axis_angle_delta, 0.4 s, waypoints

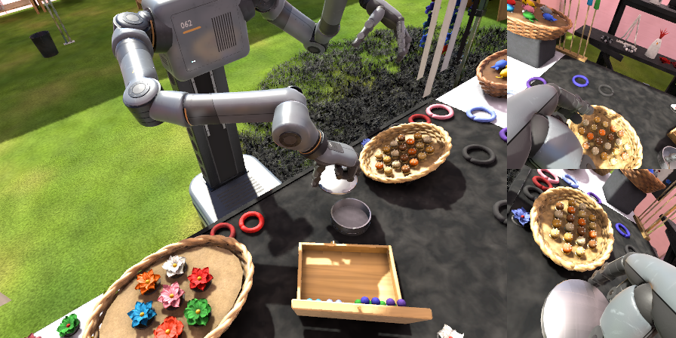R 686 18 91, 1 2 -100, 45 89 2, 64, tips 16 -8 123, 29 101 125, 6 45 65, -13 42 58. L 528 300 276, 32 -69 -65, -81 -55 19, 96, tips 17 13 122, 29 -106 124, 6 -107 125, -18 -107 121. Camera 1076 -382 662, -66 31 -68, 53 84 -14

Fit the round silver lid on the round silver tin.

right position: 7.0 -2.3 1.3; rotation: 0.00 -0.02 -1.00 18.4; gripper: 4.9; thumb: 0.1 0.9 0.2; index: -0.1 -0.8 0.2; middle: 0.0 0.0 0.0; ring: 0.0 0.0 0.0
